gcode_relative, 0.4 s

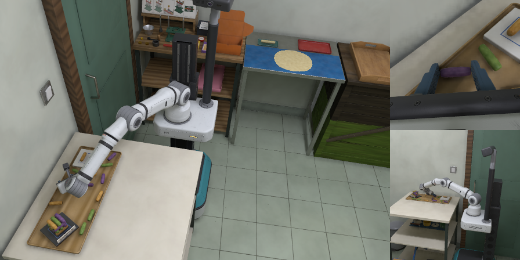R 617 -427 860, -52 -59 -61, -75 66 0, 53. Base. Camera 1472 269 2180, -70 -8 -71, -16 99 5

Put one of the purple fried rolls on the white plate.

G91 G1 X-10.1 Y2.4 Z14.8 A-0.5 B0.2 C1.0 S51.4
